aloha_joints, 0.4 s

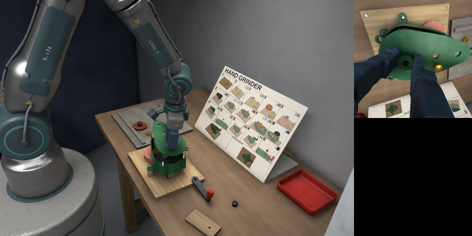R joints 28 22 127 23 33 -2, 419 -150 157, 9 19 -98, 71 67 20, 25. Torso joints 257. Base. Camera -213 -674 759, 66 52 -54, 62 -78 1
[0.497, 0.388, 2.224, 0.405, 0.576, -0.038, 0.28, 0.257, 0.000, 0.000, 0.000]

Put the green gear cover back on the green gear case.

[0.518, 0.400, 2.251, 0.497, 0.566, -0.141, 0.12, 0.257, 0.000, 0.000, 0.000]
